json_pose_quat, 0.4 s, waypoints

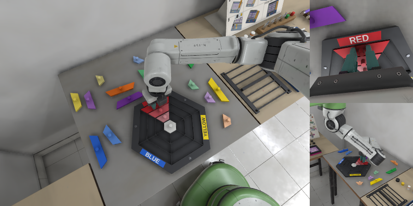R 659 -32 31, 0 0 -100, -26 -96 0, 25. Base. Head -45 66. Camera 484 153 608, 29 -29 -91, -71 -71 0
{"arm": {"position": [0.659, -0.032, 0.031], "rotation": [0.000, 0.991, -0.134, -0.001], "gripper": 0.025}, "base": [0.000, 0.000, 0.000], "head": [-0.785, 1.151]}

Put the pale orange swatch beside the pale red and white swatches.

{"arm": {"position": [0.655, -0.034, 0.049], "rotation": [0.000, 0.992, -0.129, -0.001]}}
